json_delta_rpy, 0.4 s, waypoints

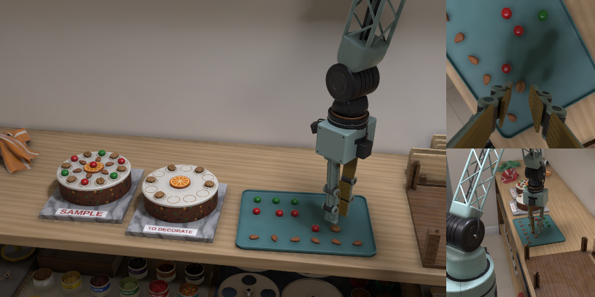R 427 392 66, 0 0 -100, 80 -60 0, 32. Camera -780 504 883, 87 12 -48, 13 -99 0

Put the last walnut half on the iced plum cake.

{"arm": {"position": {"x": 0.6, "y": 0.4, "z": -36.8}, "rotation": {"roll": -0.1, "pitch": 0.0, "yaw": 0.0}}}
